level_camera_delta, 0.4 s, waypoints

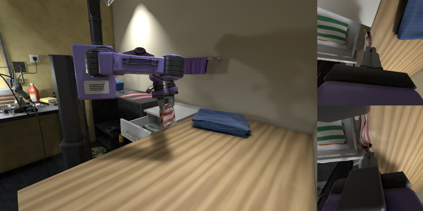R 26 260 897, 18 98 -6, 81 -18 -56, 5. L 99 261 1001, 13 98 -15, 80 -19 -56, 5. Base. Camera 1230, 0 26 97, 100 -1 0

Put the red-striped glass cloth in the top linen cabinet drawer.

R501491505503494504495 L493491510503493505495 B500500500
